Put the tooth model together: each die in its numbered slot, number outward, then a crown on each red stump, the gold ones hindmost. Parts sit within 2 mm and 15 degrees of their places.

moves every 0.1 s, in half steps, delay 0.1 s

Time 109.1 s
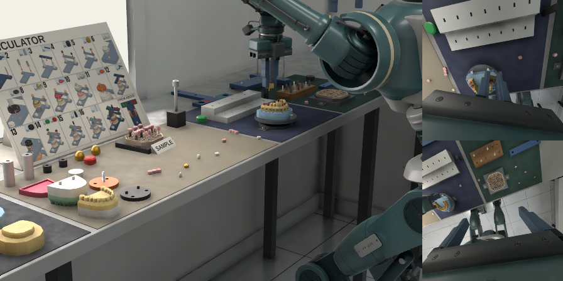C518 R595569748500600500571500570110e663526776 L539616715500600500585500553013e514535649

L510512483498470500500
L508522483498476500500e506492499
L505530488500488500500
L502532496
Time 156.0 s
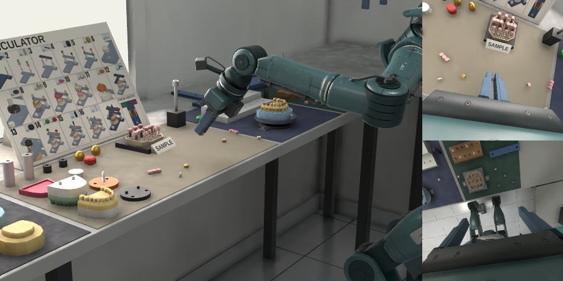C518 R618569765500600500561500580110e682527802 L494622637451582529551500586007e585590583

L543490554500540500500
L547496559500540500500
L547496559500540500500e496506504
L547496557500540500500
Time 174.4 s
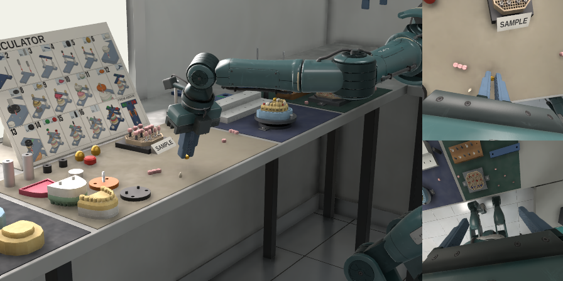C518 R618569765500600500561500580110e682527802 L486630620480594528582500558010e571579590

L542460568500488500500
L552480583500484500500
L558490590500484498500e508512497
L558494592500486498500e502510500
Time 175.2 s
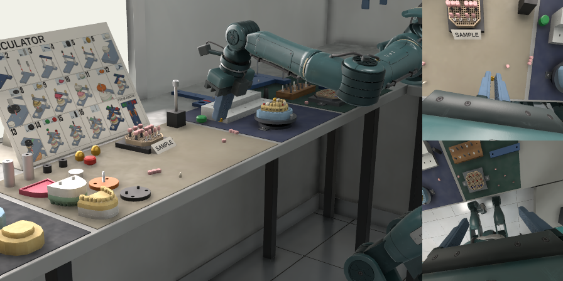C518 R618569765500600500561500580110e682526802 L506619652476594523570500571010e573581588

L557494594500486500500
L558494592500486500500
L560496592500484498500
L560496592500484498500
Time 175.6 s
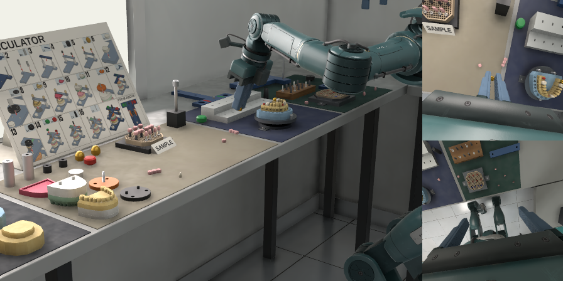C518 R618569765500600500561500580110e682526802 L518618671473594520562501578010e566575594

L556494592500484500500e450448562
L550494583500486500500e454450566
L544496570500488500500e462456561
L534506549500492498500e474474546
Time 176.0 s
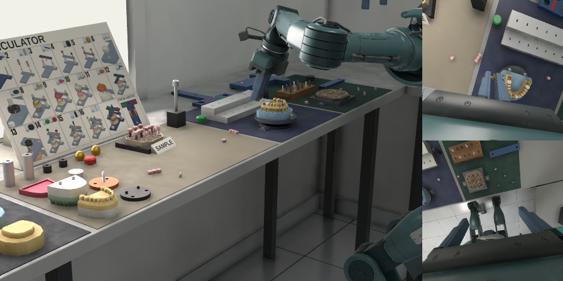C518 R618569765500600500561500580110e682527802 L530617690471594517553501585010e556565606

L517512530e483492529
L509510513e493500513
hold
L500500500500498500500
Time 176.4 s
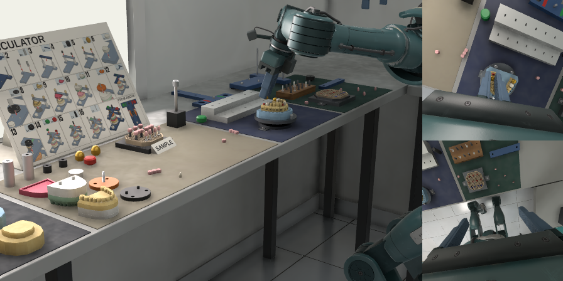C518 R618569765500600500561500580110e682527802 L535619698471594516550500587010e552562614

hold
hold
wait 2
L498504504
L493506507
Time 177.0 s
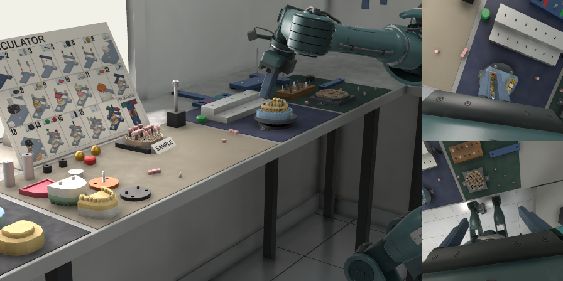C518 R618569765500600500561500580110e682527802 L535619698471594516549500587010e552562614

L493508507
L496508504
L498510502
L500510502
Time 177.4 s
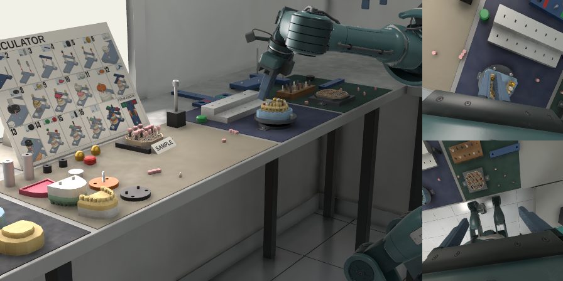C518 R618569765500600500561500580110e682527802 L534620699471594516549500587010e551562615

L500508500
L500508500
L500508500
L500508500
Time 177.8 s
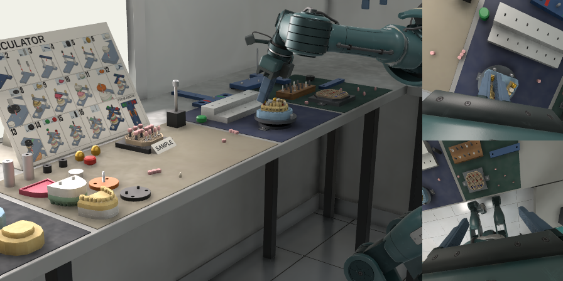C518 R618569765500600500561500580110e682527802 L533622699471594516549500587010e551563615

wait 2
L500502500
hold
L500504498
hold
L500504498500500500500
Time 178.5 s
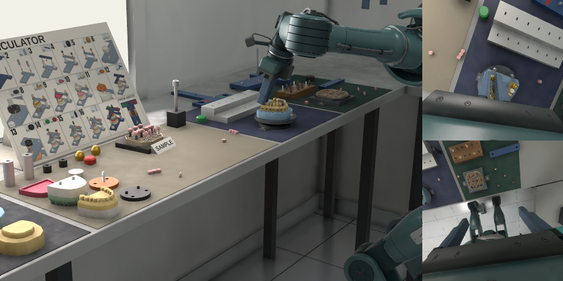C518 R618569765500600500561500580110e682527802 L534623699471594516549500587010e551563615

hold
hold
hold
L500502498500500500510
L500502498500500500506
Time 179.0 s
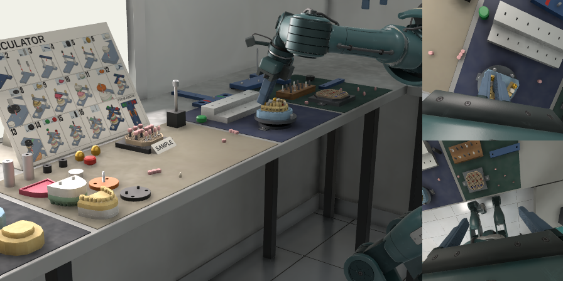C518 R618569765500600500561500580110e682527802 L534623699471594516549500587011e551563615

hold
hold
L500496500500500500516
L498482498
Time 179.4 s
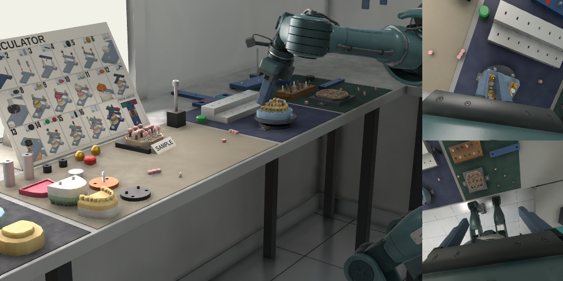C518 R618569765500600500561500580110e682527802 L534623699471594516549500587016e551563615

L497466494500498500500
L488470479500488502500
L477484464502476504500
L469496449502468504500
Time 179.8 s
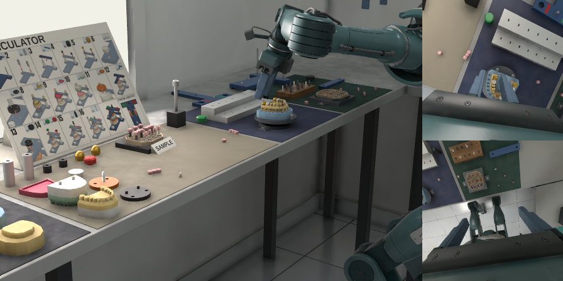C518 R618569765500600500561500580110e682527802 L532618696469594515544501590032e552563613

L463500440502464504500
L462502436502462504500
L464504436501462506500
L464504434499462506500e521512472
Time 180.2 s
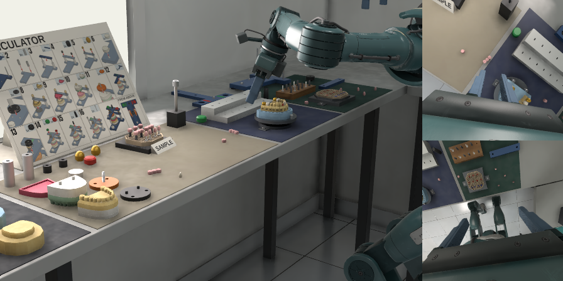C518 R618569765500600500561500580110e682527802 L524618683463593507519500598032e556567606

L464502434499462506500
L462500436499462506500
L462504434497462506500
L464504434497462506500
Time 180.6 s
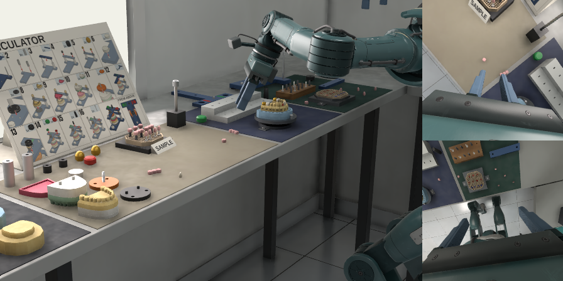C518 R618569765500600500561500580110e682527802 L517618670459591496492500600032e560570600

L466502435499462506500
L466502437499462506500
L464502434497462506500
L466502435498462504500
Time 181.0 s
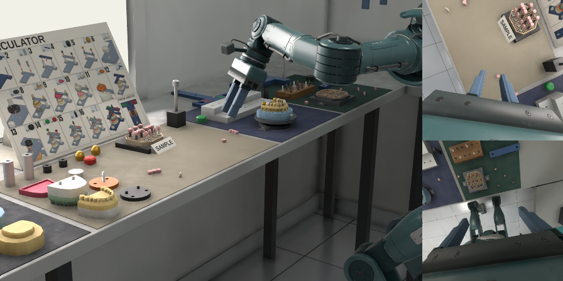C518 R618569765500600500561500580110e682527802 L509619656458589484465500594032e563573597

L466502435498462504500
L466502435496462504500
L466502437495462506500
L468502437495462506500
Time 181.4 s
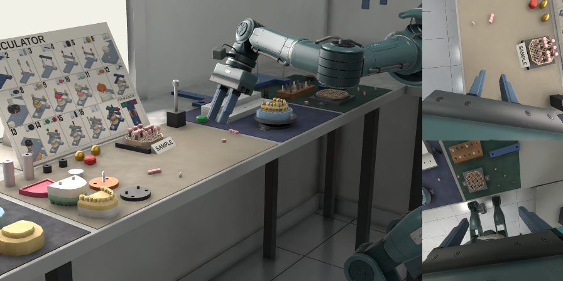C518 R618569765500600500561500580110e682527802 L502619642462588471440501580032e564574595

L468502435495462506500
L468502437496462504500
L468502437496462504500
L468502437496462504500
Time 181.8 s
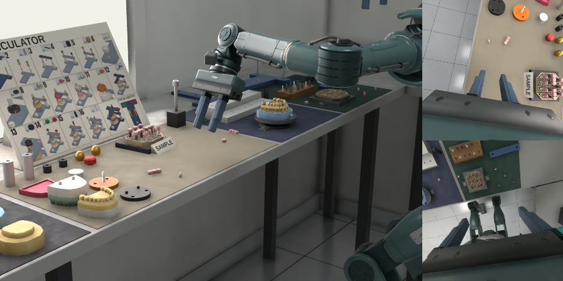C518 R618569765500600500561500580110e682527802 L495620628469585458420500561032e564574596

L470502437494462501500e488484517
L473504443494462501500
L475506447496464504500
L480522456496472504500
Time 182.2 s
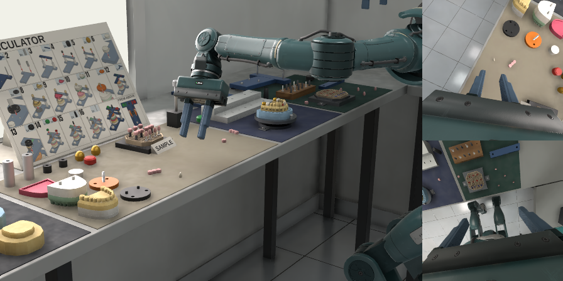C518 R618569765500600500561500580110e682526802 L489620616481583448407501536032e561572599

L481534464496480502500
L488540477498490500500
L495536489
L498522496
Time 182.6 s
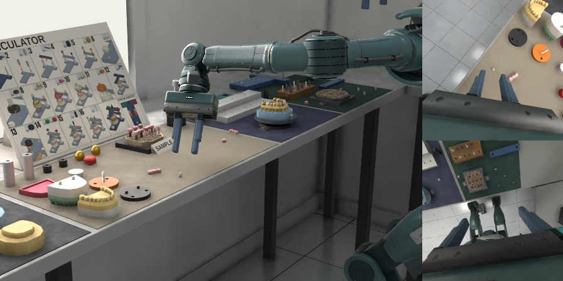C518 R618569765500600500561500580110e682527802 L486627609487582444403501524032e558572603

hold
hold
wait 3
L500498502
hold
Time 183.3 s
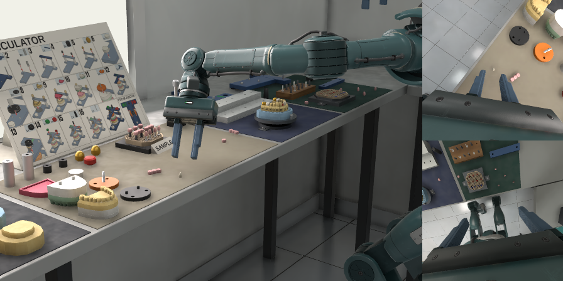C518 R618569765500600500561500580110e682527802 L486629609486582444403501525032e558572603

hold
hold
L497508488500496500484
L492518477500494500500
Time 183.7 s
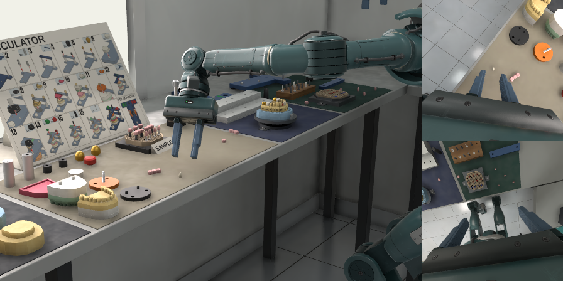C518 R618569765500600500561500580110e682527802 L485629609486582444403501524032e558572603

L491526471500492500500
L490530473500494502500
L494528479
L497522486
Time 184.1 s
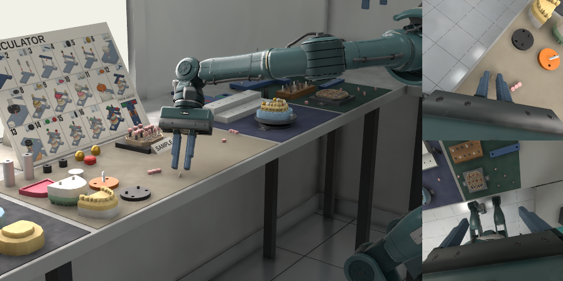C518 R618569765500600500561500580110e682527802 L484634603489582444402500520016e557573604

L499512494500500500500
hold
hold
L500500500500500500491
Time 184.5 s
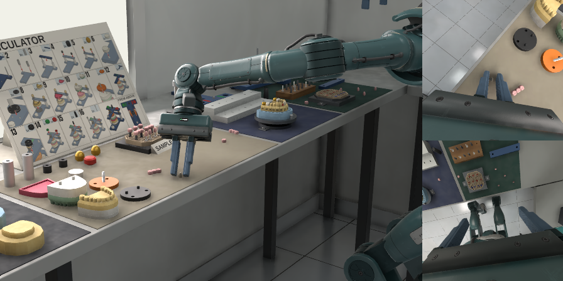C518 R618569765500600500561500580110e682527802 L483637602489582444402500520016e557574604

hold
hold
hold
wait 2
L500482500
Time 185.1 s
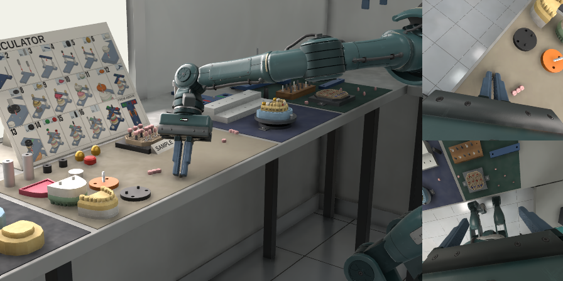C518 R618569765500600500561500580110e682527802 L483637602489582444402500520007e557574604

L500462502
L505438507
L512428517
L528438541500508500500
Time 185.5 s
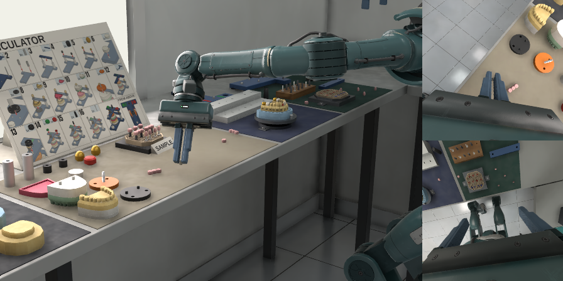C518 R618569765500600500561500580110e682527802 L484627603489582444402500520007e558573603

L544458564500514500500
L555478579500516500500
L560492588500518500500
L562498590500518498500
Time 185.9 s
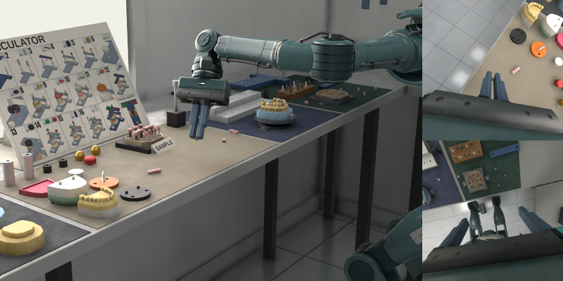C518 R618569765500600500561500580110e682527802 L493619617483582445404499529007e561573599

L564498590500516498500
L562496592500516500500
L562498592500518500500
L562498592500518498500e479482526
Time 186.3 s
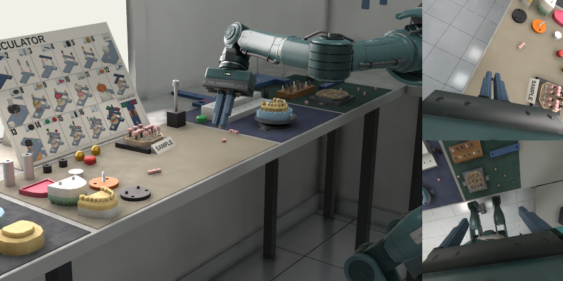C518 R618569765500600500561500580110e682527802 L506618635476582448409499541007e560572600

L562498590500516498500e475478534
L562496592500516500500e470478543
L562498590500516500500e469474549
L564498592500518498500
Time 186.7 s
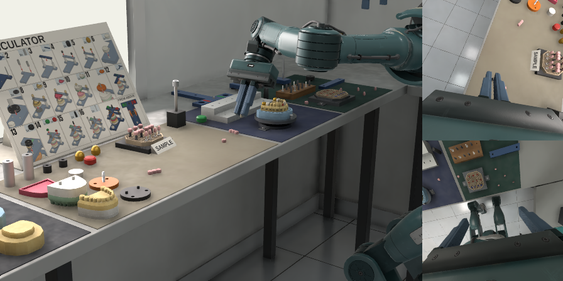C518 R618569765500600500561500580110e682527802 L519617654469582451415499552007e555569607

L562498592500518498500
L562498592502516498500e470456580
L562498590502516500500e478440588
L562494590500518500500e483440597
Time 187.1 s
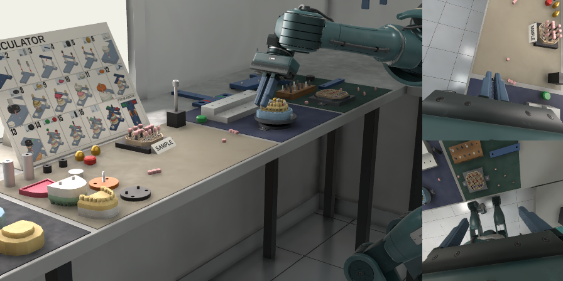C518 R618568765500600500561500580110e682527802 L532617673464582456422499562007e548562621

L562496590500518498500e490444602
L555496581502514498500e497456594
L548498571502512500500e502464583
L534506549502510500500e506472561
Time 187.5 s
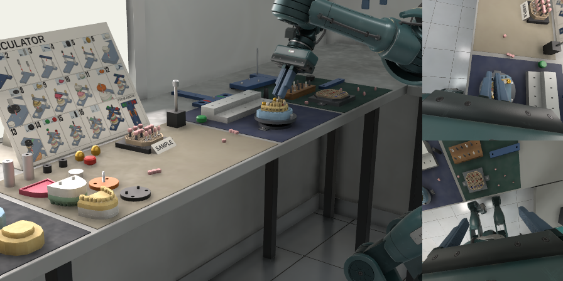C518 R618569765500600500561500580110e682527802 L544616691459582460429499571007e546550642

L519512528e506484539
L507510511e502494516
hold
hold
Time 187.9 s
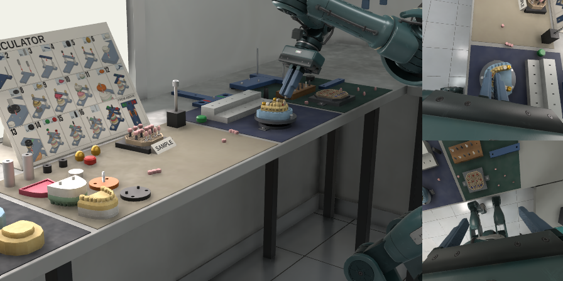C518 R618569765500600500561500580110e682527802 L548618697457582462432498573007e547546651

hold
L494502495498502498500
L489506491
L487508491498500498500
L491508493
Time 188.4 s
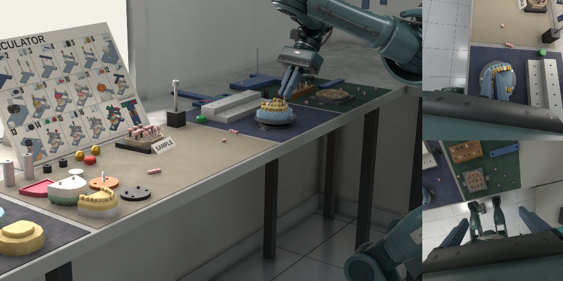C518 R618569765500600500561500580110e682527802 L547618696458582462432499574007e546546650

L494508497
L498510500
hold
hold
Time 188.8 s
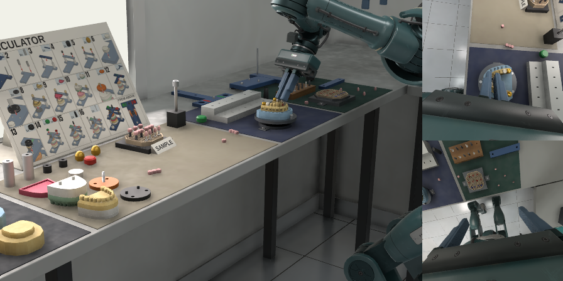C518 R618569765500600500561500580110e682527802 L545620695458582461432500574007e546548650

hold
L502502500
L502504500
L500506500
L500506500
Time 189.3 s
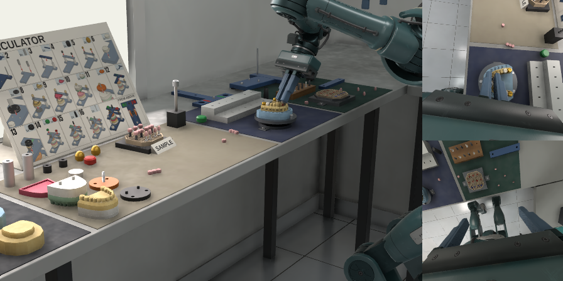C518 R618569765500600500561500580110e682527802 L545621695458582461432500574007e546548650

L500508500
L500508500
hold
L500502500
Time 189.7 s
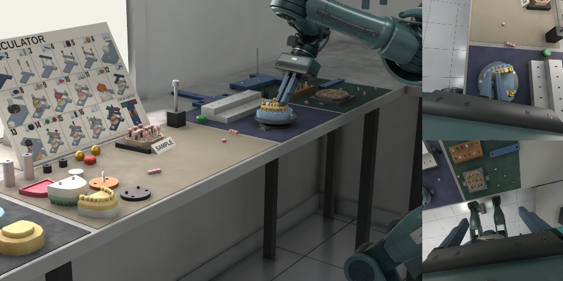C518 R618569765500600500561500580110e682527802 L545622695458582461432500574007e546549650

hold
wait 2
L500500500500500500506
hold
L500496500500500500519
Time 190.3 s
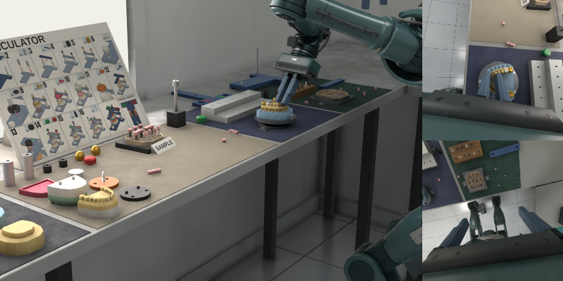C518 R618569765500600500561500580110e682527802 L545622695458582461432500574013e546549650

L500482502
L499464508
L499452530
L499446556
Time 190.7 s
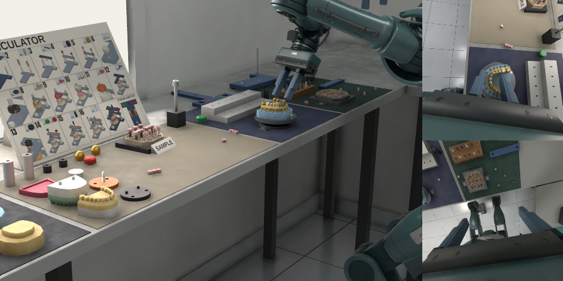C518 R618569765500600500561500580110e682527802 L545618696458582461432500574031e546547650

L501446578e524458565
L500446588e533452575
L498450584e530464569
L499458574e529472559
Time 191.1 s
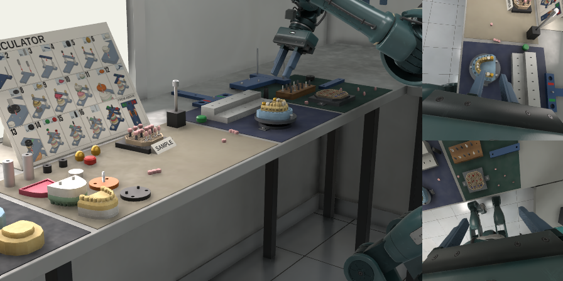C518 R618569765500600500561500580110e682527802 L545606713458582461432500573031e551540662

L499470554e530472545
L499480536e523480530
L498488520502500500500e511490513
hold
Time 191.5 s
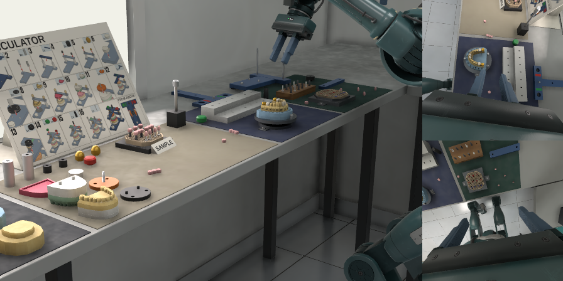C518 R618569765500600500561500580110e682527802 L545600723458582461432500573031e556534672

hold
hold
hold
hold
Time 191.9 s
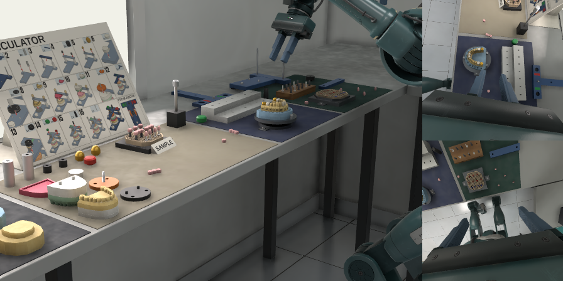C518 R618569765500600500561500580110e682527802 L545600723458582462432500573031e557534673

hold
hold
hold
hold
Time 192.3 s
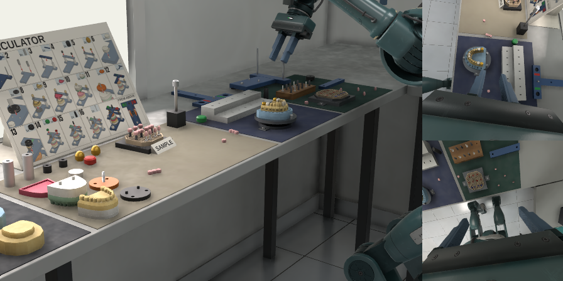C518 R618569765500600500561500580110e682527802 L545600723458582462432500573031e557534673

done
